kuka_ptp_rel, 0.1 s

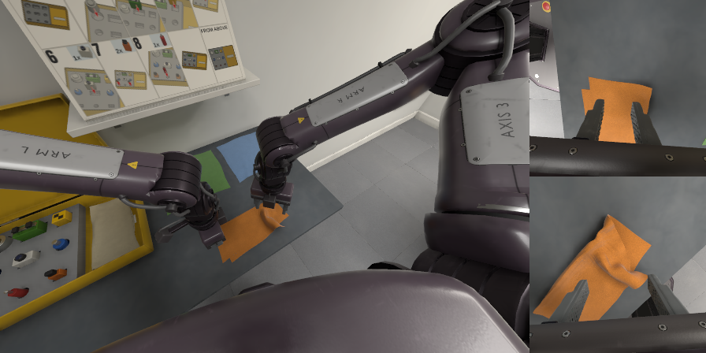R joints 120 27 -127 123 -57 11 28, 381 -109 93, 0 0 -100, -48 -88 0, 76. L joints 117 22 -121 127 -59 8 115, 337 70 87, 0 0 -100, 97 25 0, 34. Torso joints 654. Base. Head -15 52. Camera 128 -20 598, 59 -16 -79, -26 -97 0

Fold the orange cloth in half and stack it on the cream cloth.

R: PTP_REL {A1 0.10, A2 -0.07, A3 -0.25, A4 0.61, A5 0.33, A6 -0.34, A7 -3.04}
L: PTP_REL {A1 -0.31, A2 0.06, A3 -0.19, A4 0.51, A5 0.11, A6 -0.66, A7 0.31}
